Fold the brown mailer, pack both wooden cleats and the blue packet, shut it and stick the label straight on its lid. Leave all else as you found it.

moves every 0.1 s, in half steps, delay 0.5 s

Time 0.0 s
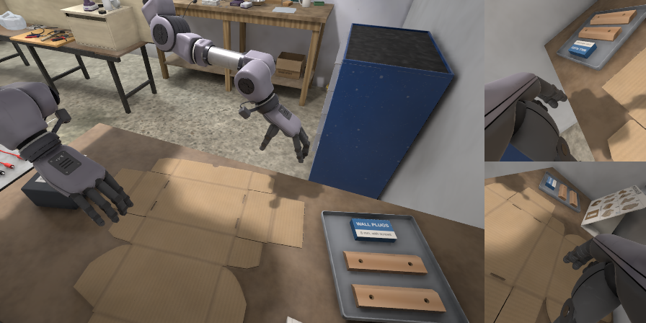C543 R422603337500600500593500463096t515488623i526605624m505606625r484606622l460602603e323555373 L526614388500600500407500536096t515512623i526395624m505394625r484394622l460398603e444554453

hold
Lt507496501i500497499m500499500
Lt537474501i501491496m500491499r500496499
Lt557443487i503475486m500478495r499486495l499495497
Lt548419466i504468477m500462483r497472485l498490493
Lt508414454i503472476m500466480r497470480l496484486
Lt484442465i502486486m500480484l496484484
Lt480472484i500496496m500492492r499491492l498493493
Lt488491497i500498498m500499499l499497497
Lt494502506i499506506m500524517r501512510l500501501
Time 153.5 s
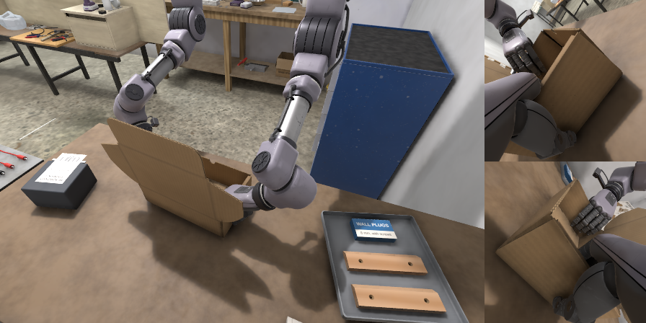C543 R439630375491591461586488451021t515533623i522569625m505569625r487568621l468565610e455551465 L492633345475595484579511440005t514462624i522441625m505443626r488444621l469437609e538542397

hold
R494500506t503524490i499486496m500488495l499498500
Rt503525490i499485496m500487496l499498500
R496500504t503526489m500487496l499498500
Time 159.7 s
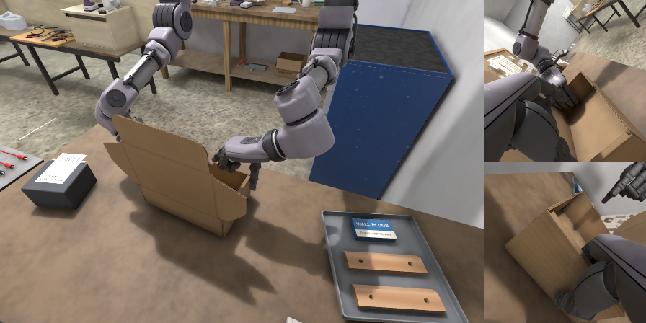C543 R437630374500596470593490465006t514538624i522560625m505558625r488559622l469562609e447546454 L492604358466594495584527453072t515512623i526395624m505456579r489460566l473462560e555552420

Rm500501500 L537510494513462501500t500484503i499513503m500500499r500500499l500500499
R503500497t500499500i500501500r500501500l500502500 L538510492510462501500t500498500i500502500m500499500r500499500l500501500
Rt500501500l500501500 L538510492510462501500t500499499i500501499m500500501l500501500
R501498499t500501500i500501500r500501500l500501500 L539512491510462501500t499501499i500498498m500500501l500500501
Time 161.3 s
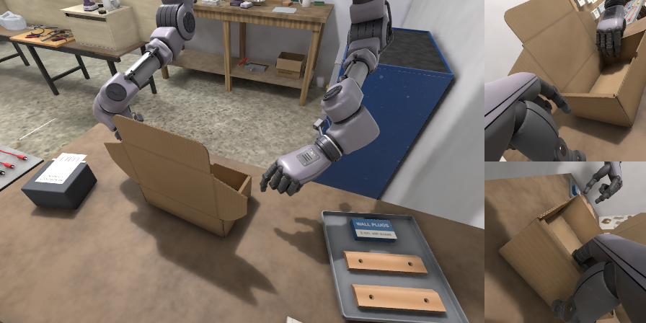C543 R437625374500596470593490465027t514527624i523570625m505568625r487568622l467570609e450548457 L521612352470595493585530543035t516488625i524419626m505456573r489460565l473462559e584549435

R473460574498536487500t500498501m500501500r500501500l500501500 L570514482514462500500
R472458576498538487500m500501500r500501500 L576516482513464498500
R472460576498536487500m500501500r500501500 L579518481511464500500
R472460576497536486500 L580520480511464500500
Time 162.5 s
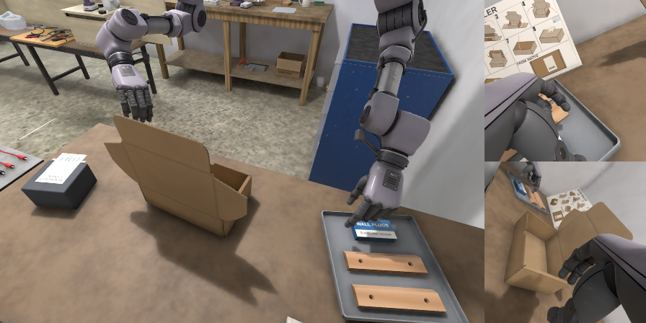C543 R426594405500594467561474425041t515519625i523575626m505575625r487575622l466575609e451553505 L566622341473596498526509596042t515493624i524415625m505456574r489460566l473462560e601540435

hold
hold
hold
R501498499
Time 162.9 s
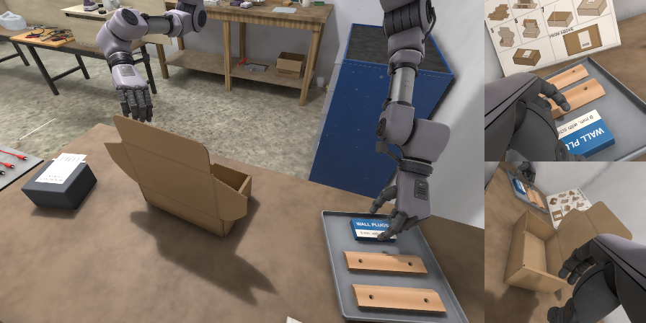C543 R426594405500594467561474425041t515519625i523575626m505575625r487575622l466575609e451553505 L581625337473596498506504600042t515493624i524415625m505456574r489460566l473462560e603538432

hold
hold
hold
L500516500
L499532499
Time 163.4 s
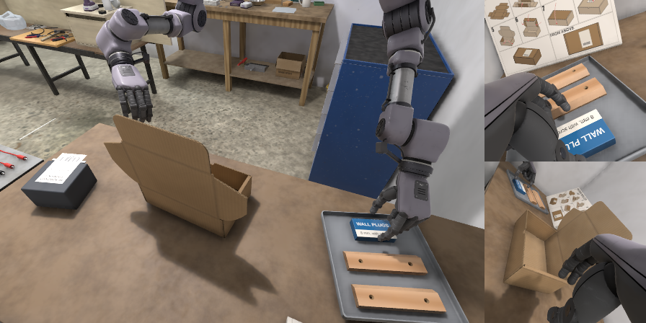C543 R426594405500594467561474425041t515519625i523575626m505575625r487575622l466575609e451553505 L581626337474596498506503600042t515493624i524415625m505456574r489460566l473462560e603539432

L497534500
L497526500
L500514500
L500506500
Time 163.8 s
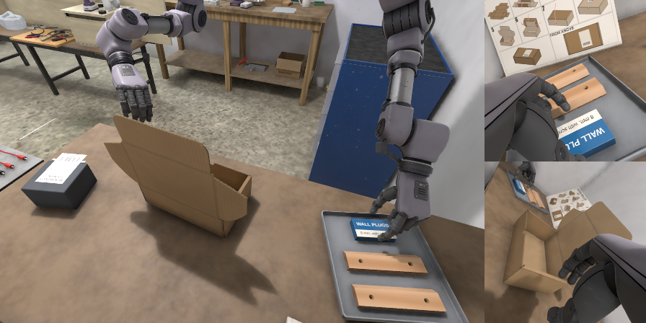C543 R426594405500594467561474425041t515519625i523575626m505575625r487575622l466575609e451553505 L581626337474597498506503600042t515493624i524415625m505456574r489460566l473462560e603539432

L501502501
Lt500499500i500502500
Lt500498500i500504500
Lt500487499i499514499m500500498r500500498l500500498
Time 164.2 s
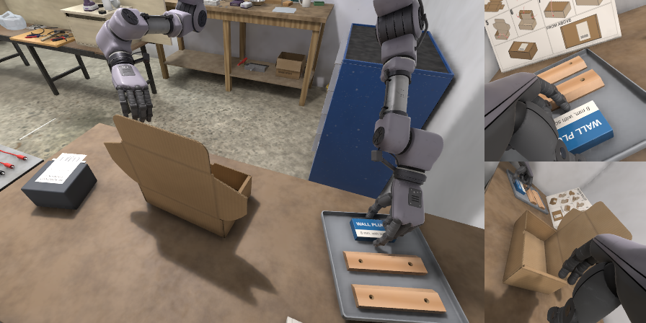C543 R426594404500594467561474425041t515519625i523575626m505575625r487575622l466575609e452553505 L581632337474596498506503600041t515492624i524415625m505456574r489460566l473462560e598541429

Lt501475497i498524496m500500497r500500497
Lt501475496i498523495m500500497r500500497l500500497
Lt500502500i500497500m500500502r500500502l500500502
Li500496500l500500502
Lt501495500i499507500m500500501r500500501
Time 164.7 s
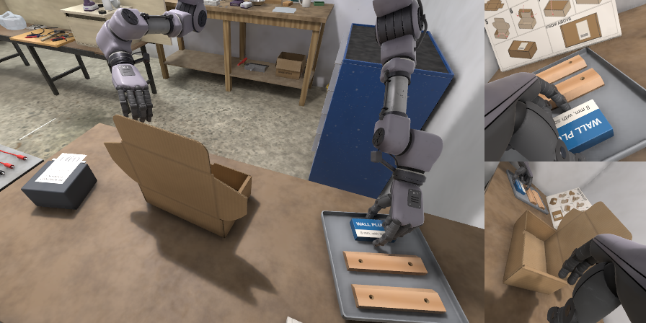C543 R426594405500594467561474425041t515519625i523575626m505575625r487575622l466575609e452553505 L581633337474596499506503600038t515490624i524418625m505456574r489460566l473462560e598542429

Lt502484498i499517497m500500497r500500497l500500498
Lt502474495i498526494
Lt502475495i498524494m500500497r500500497l500500497
Lt504464490i497533489m500500497r500500497
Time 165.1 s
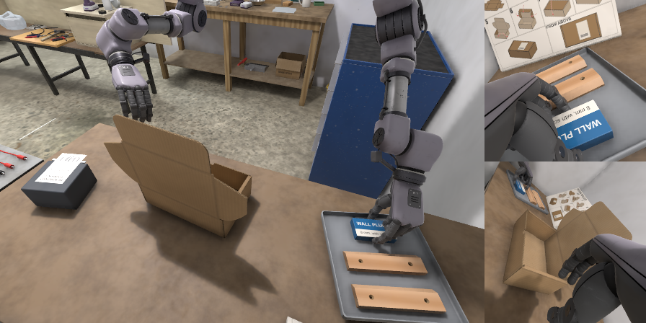C543 R426594405500594467561474425041t515519625i523575626m505575625r487575622l466575609e451553505 L581632337474597499506503600032t514486624i523422625m505456573r489460565l473463558e598542429

Lt505463489i497534488m500500497l500500498
L500496500t506463489i497535488m500500497r500500497l500500498
L500488500t506466491i497533489m500500497l500500498
L500480500t507470493i498530491m500500497r500499497l500499498
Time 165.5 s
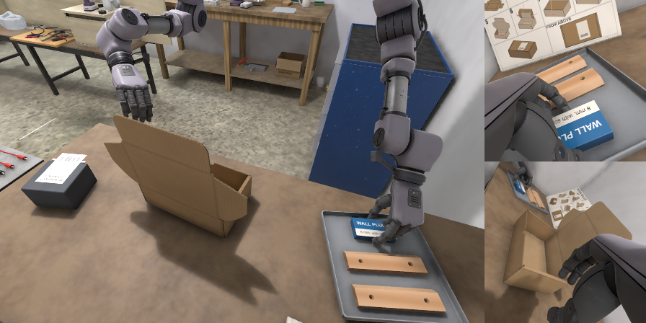C543 R426594405500594467561474425041t515519625i523575626m505575625r487575622l466575609e451553505 L581632337474596498506503600030t514485624i523424625m505456571r489460563l473462557e598542429

L501474499t507475495i498525494m500500497l500499498
L501468499t507480497i498520496l500499498
L500460500t506484498i499516497m500499498r500499499
L499464501t504486498i499514497l500499499
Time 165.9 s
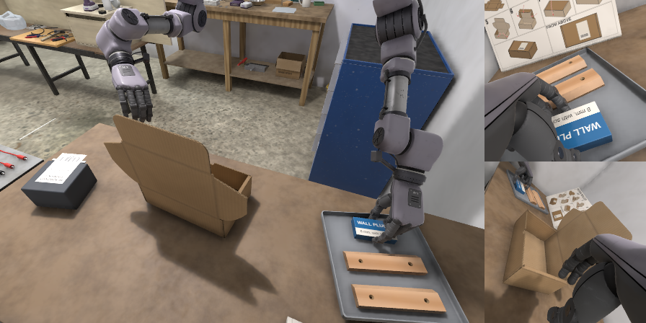C543 R426594405500594467561474425041t515519625i523575626m505575625r487575622l466575609e451553505 L581632337474597499506503600028t511483624i523424625m505456567r489460559l473462555e598541429

L500482500t503486498i499513498r500499499
Lt502481497i498518496r500499499l500499499
Lt503474495i498524494
Lt503472494i498527493
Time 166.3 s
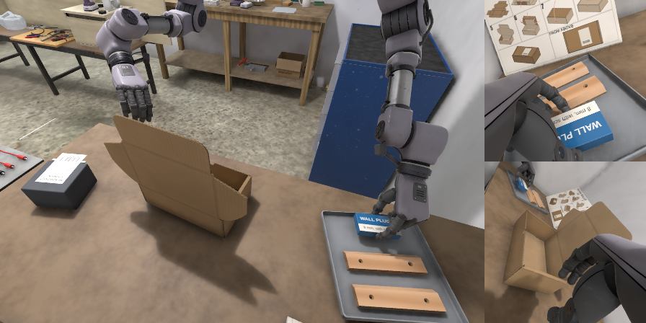C543 R426594405500594467561474425041t515519625i523575626m505575625r487575622l466575609e451553505 L581626337474597498506503600030t514485624i523424626m505456564r488459557l473461552e602539431

Li498526493
Lt505474494i498525493
L501498499t505476495i498524494
hold
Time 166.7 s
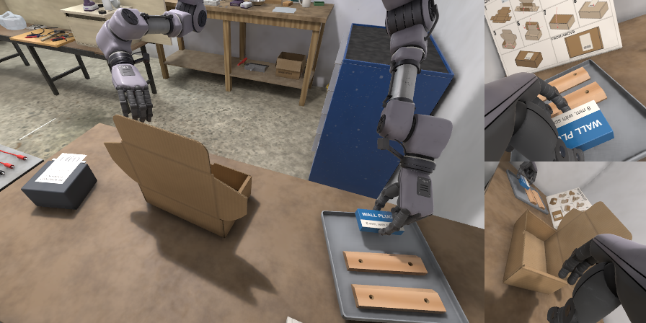C543 R426594405500594467561474425041t515519625i523575626m505575625r487575622l466575609e451553505 L581623337474597498506503600030t514485624i523424626m505455563r488457556l472460551e605537432

Lt504477495i498523494
Lt504478496i498522495
hold
L499494496i498521495
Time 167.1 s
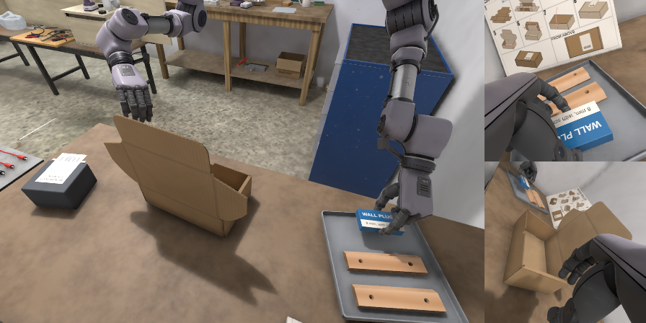C543 R426594405500594467561474425041t515519625i523575626m505575625r487575622l466575609e451553505 L581623337474596498506503600030t513484624i523424626m505455563r488457555l472460551e605537432

L488462478t504479496
L478426457
R500500497 L472406443
L472404443
L471402441
